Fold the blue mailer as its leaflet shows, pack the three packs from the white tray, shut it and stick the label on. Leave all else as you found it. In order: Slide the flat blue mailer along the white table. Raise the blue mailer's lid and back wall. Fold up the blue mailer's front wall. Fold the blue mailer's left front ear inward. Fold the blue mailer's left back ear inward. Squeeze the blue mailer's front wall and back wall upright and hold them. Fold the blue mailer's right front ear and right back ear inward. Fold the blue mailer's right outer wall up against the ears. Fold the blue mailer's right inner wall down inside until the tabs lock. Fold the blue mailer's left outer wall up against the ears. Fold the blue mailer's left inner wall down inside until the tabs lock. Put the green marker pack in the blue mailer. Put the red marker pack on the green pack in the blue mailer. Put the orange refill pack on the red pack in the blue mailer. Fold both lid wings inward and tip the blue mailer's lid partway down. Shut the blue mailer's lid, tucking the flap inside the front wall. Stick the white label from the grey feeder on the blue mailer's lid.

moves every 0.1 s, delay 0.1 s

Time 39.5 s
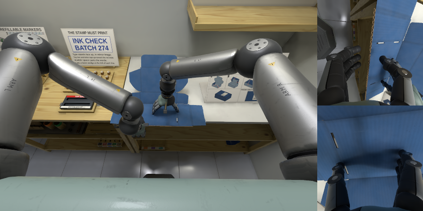C555 R510663354500600501400500504126t500424645i523574647m500574646r477574647e564551321 L474653323501591542501458591045t500532645i523470647m500469647r477470647e419547320 E501555

L478502503493503488500e421499468
Rt500508502r500498500 L473502503491504484500e407506451
L473502503491504482500e415511442
L473502505491504481500e428515436
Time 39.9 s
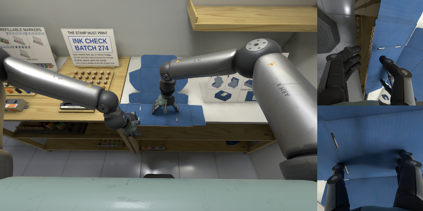C555 R510663354500600501400500504126t500425645i523574647m500574646r477574647e564551321 L467655323513593535499465594045t500532645i523470647m500469647r477470647e391547307 E501555

Re497506499 L471503505491505480500e443520435
Rt500508503 L468504505490505479500e458518442
Rr500498501 L465504505489506478500e473511456
L466504505489506478500e486506474
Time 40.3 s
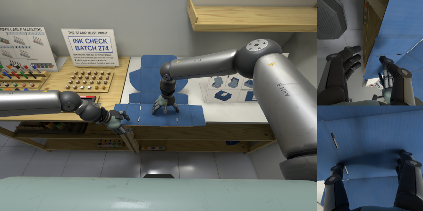C555 R510663354500600501400500504126t500424644i523574647m500574646r477574646e564551321 L454656325545588518497482598045t500532645i523470647m500469647r477470647e366554281 E501555

L468504504489505479500
L473504504490504480500
Rt500508504i500494502 L496502502494503487500
L520500500
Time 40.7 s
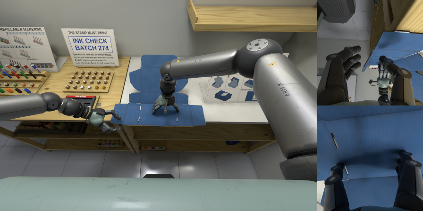C555 R511663354500600501400500504126t500424644i523574647m500574646r477574646e564551321 L442657327569572502500496600045t500532645i523470647m500469647r477470647e362557273 E501555

L528499505
Rr500499501 L524499512
L515499521
L509499526
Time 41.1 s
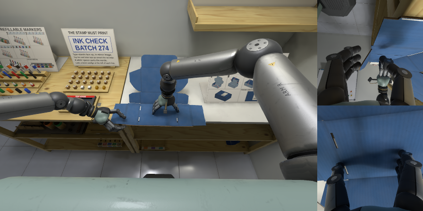C555 R510663354500600501400500504126t500424645i523574647m500574647r477574646e564551321 L448658329574567499502500600045t500532645i523470647m500469647r477470647e366559279 E501555

L512499527
L518499524r500502500
L525499519e518501523
L528500512r500503500e516503519
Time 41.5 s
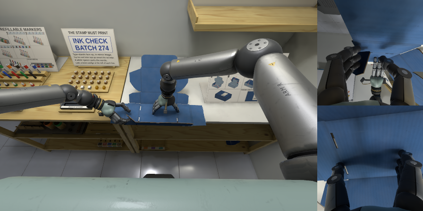C555 R511663354500600501400500504126t500424645i523574647m500574647r477574647e565551321 L454658341574567498502500600045t500532645i523470647m500469647r477468647e372561288 E501555

Ri500495502 L531499504e513505514
L529499498r500503500
L518499497r500502500
L506500498
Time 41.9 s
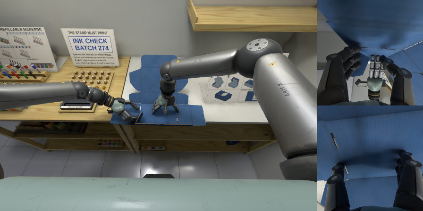C555 R510663354500600501400500504126t500424645i523574647m500574647r477574647e564551321 L467658344574567498502500600045t500532645i523470647m500469647r477470647e377562294 E501555

Rt500508502r500499500
L498500500
L484500500
L469499501r500499500
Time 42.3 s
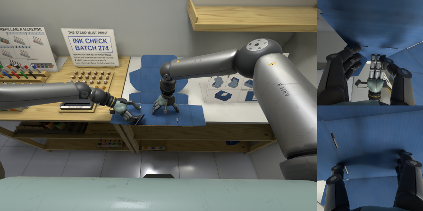C555 R510663354500600501400500504126t500424645i523574647m500574647r477574647e564551321 L467658344574567499502500600045t500532645i523470647m500469647r477471647e378562294 E501555

L462499502
L461499501r500498500
L461500501
Rt500508504r500499501 L464500501
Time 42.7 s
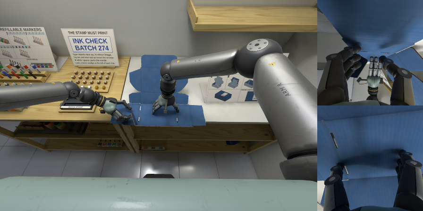C555 R510663354500600501400499504126t500424644i523574647m500574647r477574646e564551321 L452658345574567499502500600045t500532645i523470647m500469647r477471647e373560289 E501555

L478499501
hold
Ri500495501m500498501
hold
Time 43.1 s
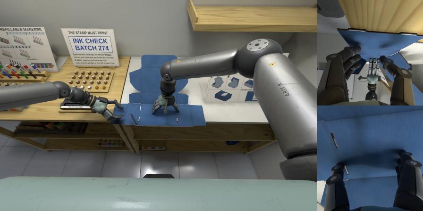C555 R511663354500600501400500504126t500424645i523574647m500574647r477574647e565551321 L442658345574567499502500600045t500532645i523470647m500469647r477470647e371559286 E501555

L501499503
Rt500508503i500496502 L503498518
Rr500499500 L505498535
L506497543
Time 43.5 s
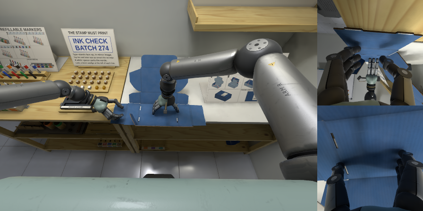C555 R511663354500600501400500504126t500425645i523574646m500574647r477574647e564551321 L442657349574567499502500600045t500532645i523470647m500469647r477470647e372560289 E501555

L506497543
L506497542
L508497539
L518497523
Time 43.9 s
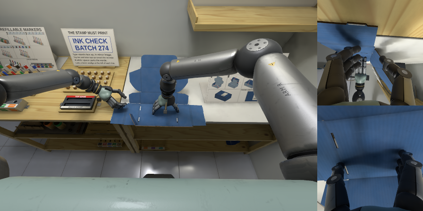C555 R510663354500600501400500504126t500425645i523574646m500574647r477574646e564551321 L444657365574567498502500600045t500532645i523470647m500469647r477470647e385562301 E501555

L528498504
L526499488
L521499480e491496494
Rt500507502 L515500473
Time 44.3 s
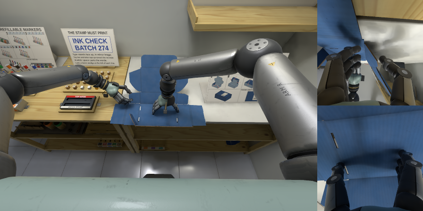C555 R510663353500600501400500504126t500425645i523574646m500574647r477574646e564551321 L452656372574567498502500600045t500532645i523470647m500469647r477470647e389563304 E501555

Rr500498501 L514499470
L518499472
L524500477t500499499
L530500484
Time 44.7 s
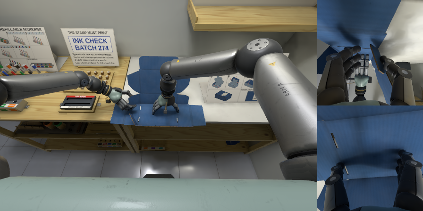C555 R511663354500600501400500504126t500424645i523574647m500574647r477574647e565551321 L460656360574567499502500600046t500533645i523470647m500469647r477470647e383562299 E501555

L532500491t500498499
Rt500507503 L523500496
L509500500
hold
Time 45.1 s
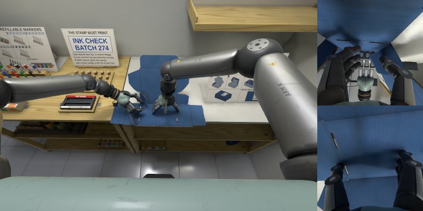C555 R511663354499600501400499504126t500424644i523574647m500574647r477574647e564551321 L471656356574567499502500600045t500532644i523470647m500469647r477470647e384563300 E501555

L497500499
Rt500507503 L484500499t500500501
Ri500496502 L469499500
L461499500
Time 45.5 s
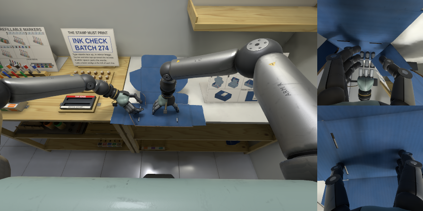C555 R510663354500600501400500504126t500424645i523574647m500574647r477574647e564551321 L468656356574567499502500600044t500531644i523470647m500469647r477470647e383563300 E501555

L460499499t500501500
L462499499
Rt500507503 L465500500e494495495
L479500500e498496498
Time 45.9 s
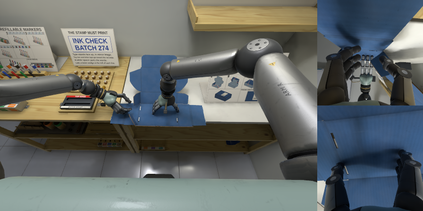C555 R510663354500600501400500504126t500424645i523574647m500574647r477574647e564551321 L453656356574567499502500600045t500532645i523470647m500469647r477470647e377561294 E501555

L493499500e501497502
Le502500503
hold
hold
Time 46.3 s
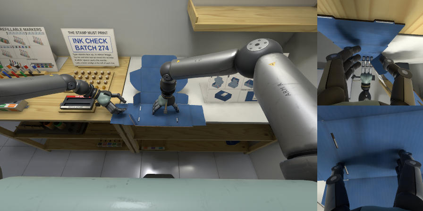C555 R511663354500600501400500504126t500424645i523574647m500574647r477574647e564551321 L445656356574567499502500600045t500532645i523470647m500469647r477470647e376559294 E501555

hold
Ri500496501
hold
L500500500
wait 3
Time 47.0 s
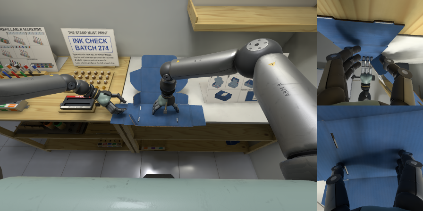C555 R510663354500600501400500504126t500424645i523574646m500574647r477574647e564551321 L445656356574567499502500600045t500532645i523470647m500469647r477470647e376559294 E501555

Lt500504501i500496501m500496501r500496501
Lt500522502i500478502m500478502r500478502
Lt500547495i500453496m500453496r500453496
Lt500561483i500441486m500442486r500445489
Lt500551480i500453483m500453483r500453483
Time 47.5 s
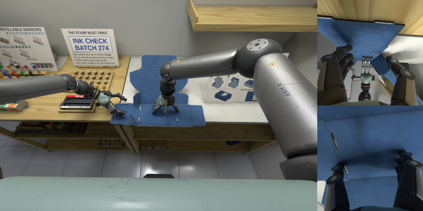C555 R510663354500600501400500504126t500424645i523574646m500574647r477574647e564551321 L445656356574567499502500600102t500559646i523439648m500439648r477439648e376559294 E501555

Li500469483m500469483r500470484
Lt500517488r500483488
hold
Lr500496497
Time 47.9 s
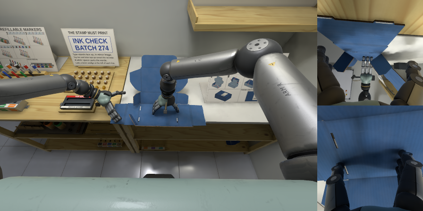C555 R510663354500600501400500504126t500424645i523574646m500574647r477574647e564551321 L445656356574567499502500600126t500598630i523399630m500399630r477400630e376559294 E501555

hold
Ri500497502 L505501489498498501500
L513503470495494504500
L518505457494490506500
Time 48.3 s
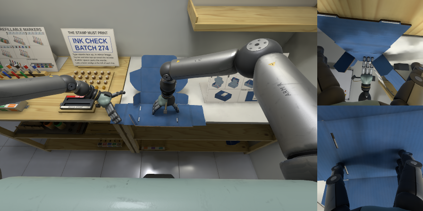C555 R510663353500600501400500504126t500424645i523574647m500574647r477574647e564551321 L446657352573568499500502600126t500603625i523398629m500398629r477397628e376559292 E501555

Rr500498500 L521504454494487507500
L522504463495483505500
L523502475497478502500
R502510495503499500500 L522502490499482500500
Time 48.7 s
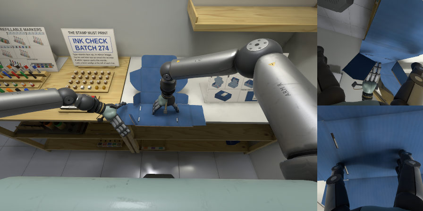C555 R510663354500600501400500504126t500425645i523574647m500574647r477574646e564551321 L454659336567574507480509598126t500603625i523398629m500398629r477397628e368560282 E501555

R502510494509499501500r500499501 L521506504e509505513
R502509494510500501500i500496501 L519506514498501499500e516505523
Rt500506502r500501500 L512502520496505499500e518502525
R502510496501500500500m500501500 L507500520495507498500
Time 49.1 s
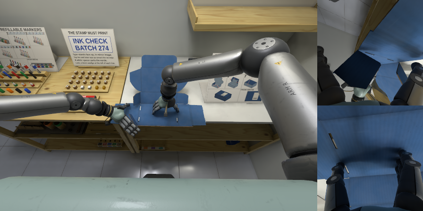C555 R510662354499599512400498504126t500425645i523575647m500573647r477573647e567550321 L463661338566574513467512594126t500603625i523398629m500398629r477397628e370563285 E501555

Rm500501499 L507498520495509498500
L508498519496510499500r500502502
Ri500495502 L510499520498511500500r500503502
Rm500501500 L512500516500513501500
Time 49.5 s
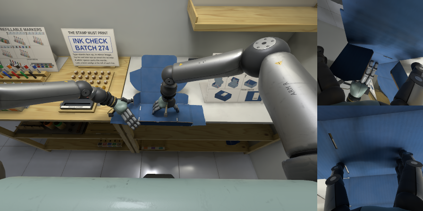C555 R511662354499599512400499504126t500425645i523575646m500573647r477574647e568550321 L466660346569573499481520596126t500603625i523398629m500398629r477395627e378562295 E501555

Ri500494502 L514500509500516501500r500504503
L512501504500513500500
L507501501501506500500r500501501
hold
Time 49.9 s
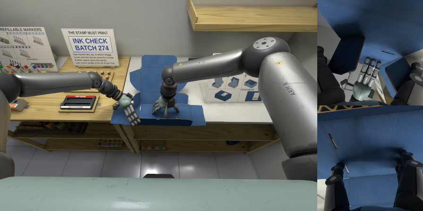C555 R510662353499599512400499504126t500425645i523575646m500574647r477574647e567550321 L471660350567572485500521598126t500603625i523398629m500398629r477398629e389561305 E501555

hold
hold
Rt500506503i500494503 L502500499i500502501m500502501r500501501
R502510496i500493503 L501499498501501501500i500506504m500506504
L501497497502502501500i500509506m500510506
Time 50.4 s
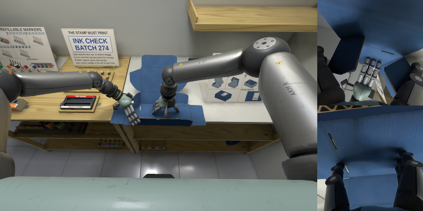C555 R511662353499599512400499504126t500424645i523575646m500574647r477574647e568550321 L471660350567572485500521598126t500603625i523398629m500398629r477397628e390561305 E501555

L502497496502502500500i500511507m500511507
Rt500505502 L502497497i500512508m500499500
L501496497502502500500i500510506
L501496497i500509506
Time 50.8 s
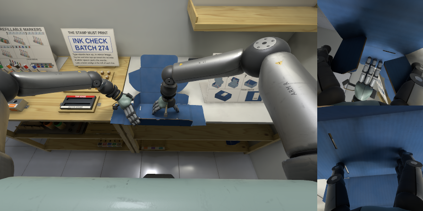C555 R511662353499599512400498504126t500425645i523575646m500574647r477574647e568550321 L471659348567573485501520598126t500603625i523408636m500407634r477397628e389560305 E501555

Ri500493503 L502496496501502500500i500510506m500498499
Lt500499501i500511507m500498499
Lt500495504i500501500m500502501r500502502
Lt500490508i500501499m500506504r500505504
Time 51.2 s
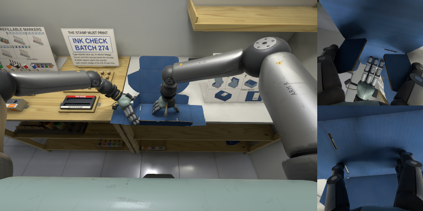C555 R511662353499599512400498504126t500424645i523574647m500574647r477574647e568550321 L470658347566573484503519598126t500603625i523421644m500400631r477398629e388560304 E501555

Lt500486510i500503500m500509506r500507505
Li500505501m500506504
Lt500488508i500507503m500506504r500506504
Li500508503r500505503
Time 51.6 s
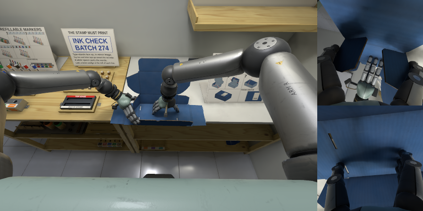C555 R511662353499599512400498504126t500424645i523574647m500574647r477574647e568550321 L470658348567573485503518598126t500596630i523422643m500406635r477402632e388559304 E501555

Ri500493503 Lt500491507i500511505m500507504r500508505
Lt500489507i500513505m500508504r500509505
Lt500488507i500513505m500508503
Ri500492502 Lt500484509i500518506m500510504r500510505
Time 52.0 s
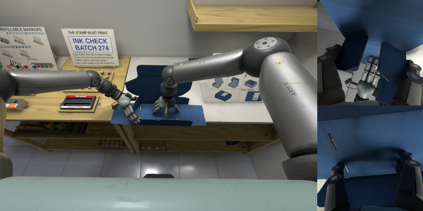C555 R511662353499599512400498504126t500424645i523574647m500574647r477574647e568550321 L470658348566573484503518598126t500591634i523425645m500410637r477407635e388559305 E501555

Li500518506m500509504r500507503
Lt500487507i500519506r500505502
Rt500506502 Lm500507504
Lm500508504r500503502
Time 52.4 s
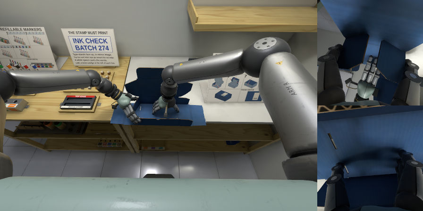C555 R511662353499599512400498504126t500424645i523574646m500574647r477574647e568550321 L470657348566573484504518598126t500589636i523428647m500418640r477414638e388559305 E501555

Rt500500499i500501501m500501500r500501500 Lt500488506i500519505r500502501
Rt500494497i500506498m500506497r500507497 Lm500509504
Rt500485490i500516491m500516491r500516491
Rt500478484i500523485m500523485r500523485 Lt500489506i500519505m500510504r500501501
R502508497501500500500t500478483i500522485m500522485r500522485
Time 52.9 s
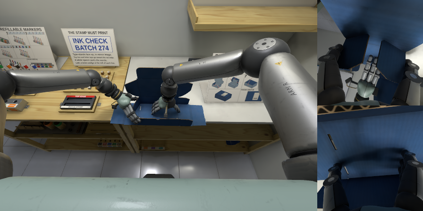C555 R511663353499599512400498504126t500417640i523583642m500583642r477583642e568550321 L470657348566573484504518598126t500589636i523429647m500418641r477414638e389559305 E501555

Ri500515489m500515489r500515489 Lt500490506i500519505m500511505
Rt500490492
Rt500496496 Li500514504m500510505r500502501
Lt500489506m500511504r500503501
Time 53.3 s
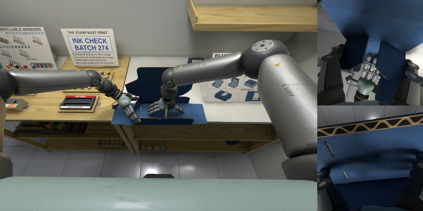C555 R511665352499599512400498504126t500399627i523601630m500601630r477601629e568552320 L471657347566573484504518598126t500589636i523434649m500420642r477413638e388559304 E501555

R502495497498499501500 Lt500488506m500511504
R508482490492498502500 Lm500512505r500502501
R516472485488496505500e525481496 Lr500501501
R527471487491492513500
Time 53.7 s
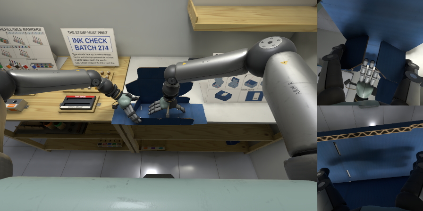C555 R513660349496600505400496501126t500398625i523602629m500602629r477602629e571550320 L471657347566573484504518598126t500589635i523434650m500421643r477414638e388559304 E501555

R535474491495489520500 Li500513502m500513504r500501500
R541476493497489523500
R540479495499488523500 Li500512502m500514505r500501500
R532488497504486520500
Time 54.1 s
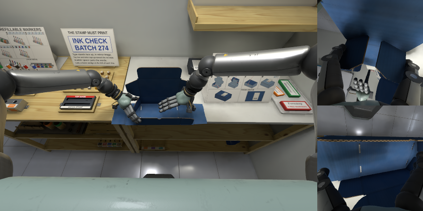C555 R527649345467594495406467487126t500398625i523602629m500602629r477602629e599544310 L470657347566573484504518598126t500590635i523435649m500422643r477414638e388559304 E501555

R526497499509485517500
R523502500512484516500 Lm500513505r500499500
R522503501513483515500e521507480
R521505502514483514500
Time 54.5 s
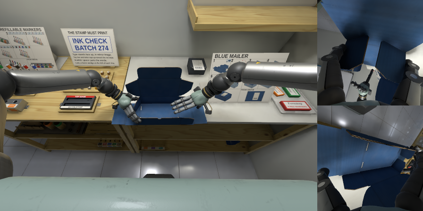C555 R538647345445583497424448460126t500398625i523602629m500602629r477602629e618548297 L471657347566573484504518598126t500590635i523435649m500422643r477414638e388559304 E501555

R520506503515483514500 Li500510503m500512505r500509505
R517508501514483514500
R514508501514483513500e504518495
R509508501516483508500e501516499
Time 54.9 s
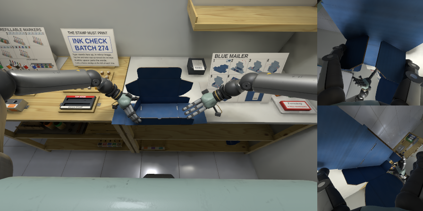C555 R546650346429570497450447432126t500398625i523602629m500602629r477602629e624552291 L470657347566573484504518598126t500590635i523435650m500422643r477416639e388559304 E501555

R505509501518483504500e496506503
R501509500519483502500e495504506
R499510500520483501500e496508505 Lm500512504r500508504
R499511499520483501500e496508504
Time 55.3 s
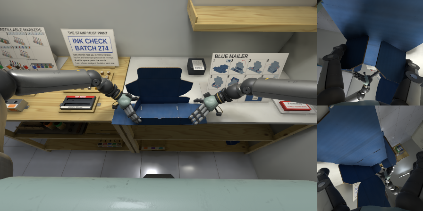C555 R548654347426567496475466409126t500398625i523602629m500602629r477602629e623556291 L470657347566573483505518598126t500590635i523436650m500422644r477416640e388559304 E501555

R498511499520482501500e494507507
R497511500520482501500e494508505 Li500509502m500511504r500509505
R497509500517485500500e495507504
R498505499509492500500 Lr500511505
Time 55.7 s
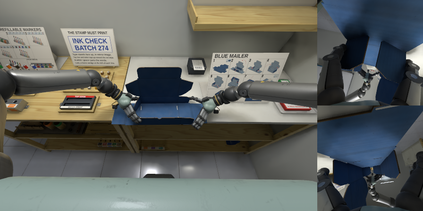C555 R547658347425567496498492400126t500398625i523602629m500602629r477602629e622559292 L470657347566573483505518598126t500590635i523436650m500422644r477416640e388559304 E501555

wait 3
Li500508501r500512505
hold
hold
R499499500
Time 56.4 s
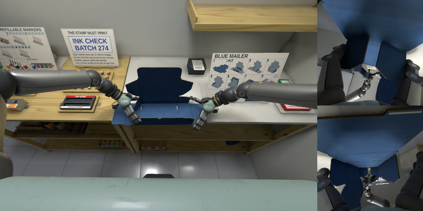C555 R547660347426567496505500400126t500398625i523602629m500602629r477602629e621560293 L470657347566573483505518598126t500590635i523436650m500423644r477417640e388559305 E501555

Lr500513506
R499500499
hold
Ri500499500m500499500r500499500 Li500507502r500514506
R495499503501498500500t500504504i500495503m500495503r500495503
R490498509501496500500t500507507i500492505m500492505r500492505
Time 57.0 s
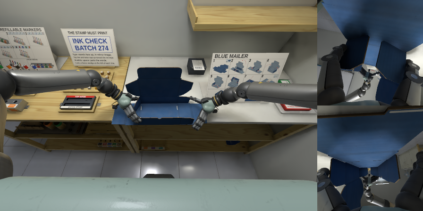C555 R546660347426567496505500400126t500398625i523601629m500602629r477601629e621560293 L470657347566573483505518598126t500590635i523436650m500423644r477417641e388559305 E501555

R491498509t500510509i500491506m500490506r500491506
R497497503500498500500t500499498i500489507m500489507r500489507
R501497499t500496496i500489508m500488508r500489508
R502497499i500490507m500489508r500490507
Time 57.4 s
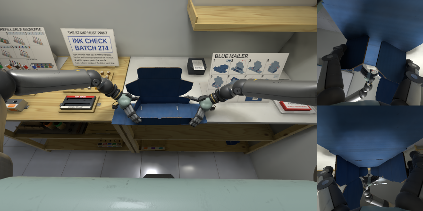C555 R544659350426567493509500400126t500404631i523591636m500591636r477591636e618560296 L471657347566573483505518598126t500590635i523436650m500423644r477418641e388559304 E501555

R502497499i500490506m500489507
R502497499i500489506m500489506r500501499
R502497500500499500500i500489504m500488504
R502497500i500488503m500499500
